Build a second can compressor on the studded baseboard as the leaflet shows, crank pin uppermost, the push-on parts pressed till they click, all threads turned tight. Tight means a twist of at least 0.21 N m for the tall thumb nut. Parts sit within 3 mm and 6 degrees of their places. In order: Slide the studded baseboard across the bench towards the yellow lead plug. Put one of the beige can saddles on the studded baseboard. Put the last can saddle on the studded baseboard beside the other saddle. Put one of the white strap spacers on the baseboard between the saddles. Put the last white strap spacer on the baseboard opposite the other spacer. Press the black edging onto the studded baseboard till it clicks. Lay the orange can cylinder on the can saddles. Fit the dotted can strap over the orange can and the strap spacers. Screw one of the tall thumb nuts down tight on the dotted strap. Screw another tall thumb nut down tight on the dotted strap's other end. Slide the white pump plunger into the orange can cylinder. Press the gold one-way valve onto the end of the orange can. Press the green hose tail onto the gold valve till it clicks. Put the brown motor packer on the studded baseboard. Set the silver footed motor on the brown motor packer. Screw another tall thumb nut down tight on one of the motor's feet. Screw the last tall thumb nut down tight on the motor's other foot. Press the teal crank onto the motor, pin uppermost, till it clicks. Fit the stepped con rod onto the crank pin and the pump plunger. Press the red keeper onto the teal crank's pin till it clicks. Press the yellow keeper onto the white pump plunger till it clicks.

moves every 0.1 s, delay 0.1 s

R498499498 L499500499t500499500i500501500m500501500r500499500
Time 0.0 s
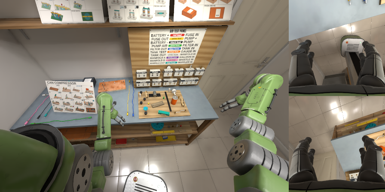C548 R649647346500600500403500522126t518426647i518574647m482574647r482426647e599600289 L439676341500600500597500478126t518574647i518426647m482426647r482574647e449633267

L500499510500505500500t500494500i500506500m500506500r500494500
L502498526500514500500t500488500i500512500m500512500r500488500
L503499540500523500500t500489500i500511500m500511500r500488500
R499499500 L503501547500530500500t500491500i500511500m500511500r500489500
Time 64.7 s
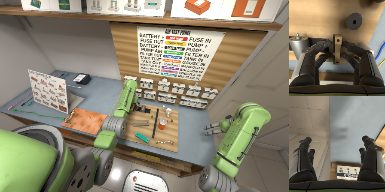C548 R610653310508599509401506514126t518426647i518574647m482574647r482426647e563627250 L472683380500600500402500518026t518521647i518479646m482479646r482521647e460621303

Lt500495500i500505500m500504500r500495500
Lt500495500i500505500m500504500r500495500
Lt500500499i500500499m500501500r500499500
Lt500496498i500507497m500506498r500493497
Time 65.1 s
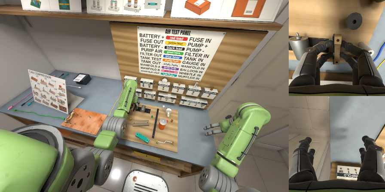C548 R610653310508599509401506514126t518426647i518574647m482574647r482426647e563627250 L472683380500600500402500518017t518516647i518483647m482482647r482516647e460621303

Lt500491496i500513494m500512495r500487494
L499497499t500488495i500517493m500516493r500483492
L497484499
L492471497t500489496r500485494
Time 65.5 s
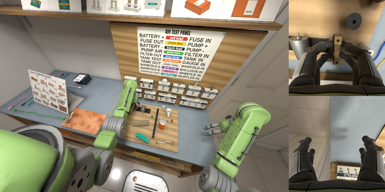C548 R610653310508599509401506514126t518426647i518574647m482574647r482426647e563627250 L472682380500600500402500518015t518515646i518484646m482483646r482514646e459621303

L480463493
L466462488
L454468485499501500500
Re501499501 L447475483e480498491
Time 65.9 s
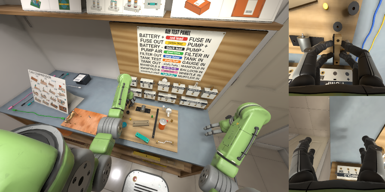C548 R610653309507599509401506514126t518426647i518574647m482574647r482426647e563627250 L462667377500600501402500518015t518515646i518484646m482484646r482514646e456618301

L443481482499501500500
L441486482
L440489482499501501500
L440491481
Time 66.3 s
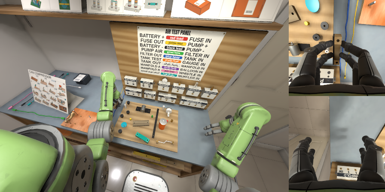C548 R610653310508599509401506514126t518426647i518574647m482574647r482426647e563627250 L439660370501600501402501520015t518515646i518484646m482484646r482514646e448617295

L441494481499501500500
L441496481499501500500
L441498481500502501500
L441500481
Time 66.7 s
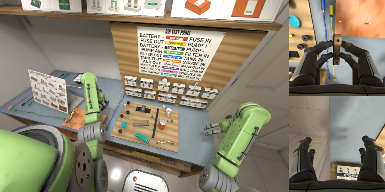C548 R610653310508599509401506514126t518426647i518574647m482574647r482426647e563627250 L414657362501600500402501522015t518515646i518484646m482484646r482514646e438616292

L442502481500501501500
L442504481
L442507481500501501500
L443511482
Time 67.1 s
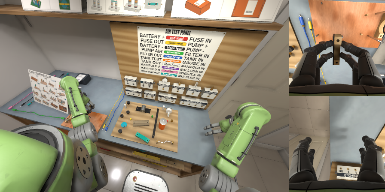C548 R610653310508599509401506514126t518426647i518574647m482574647r482426647e563627250 L389659354501600500403501523015t518515646i518484646m482484646r482514646e429617291

L446516483
L452522484500501501500
L466527488
L481527493
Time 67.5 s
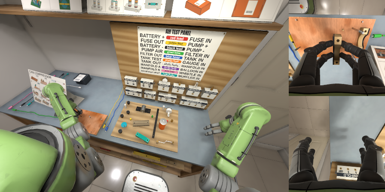C548 R610653310508599509401506514126t518426647i518574647m482574647r482426647e564627250 L368667348501600499403501525015t518515646i518484646m482484646r482514646e418619291

L494517497
L500505499
hold
hold
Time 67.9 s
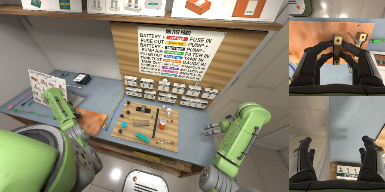C548 R610653310508599509401506514126t518426647i518574647m482574647r482426647e564627250 L364673347501600500403501525015t518515646i518484646m482484646r482514646e416622291

hold
hold
hold
hold
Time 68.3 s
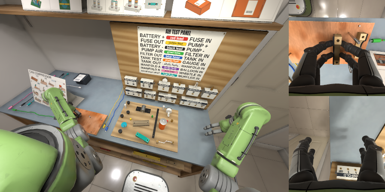C548 R610653310508599509401506514126t518426647i518574647m482574647r482426647e564627250 L364673347500600500403500525015t518515646i518484646m482484646r482514646e416622291

L502499498
hold
L501499499
hold
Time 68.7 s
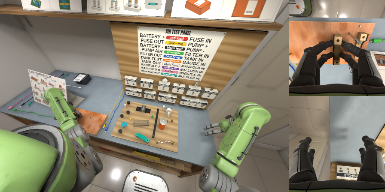C548 R610653310508599509401506514126t518426647i518574647m482574647r482426647e563627250 L365673347500600500403500525015t518515646i518484646m482484646r482514646e416623290

L500500499
L500502498501499500500
L500503498501499501500
L501504498501499501500
L501504499
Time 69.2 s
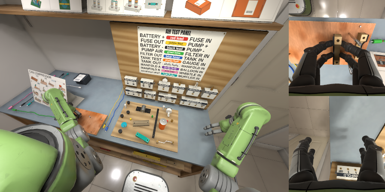C548 R610653310508599509401506514126t518426647i518574647m482574647r482426647e564627250 L364675346500600500403500524015t518515646i518484646m482484646r482514646e416623290

L500504499500499500500
L500504499
L501504499
L501504499
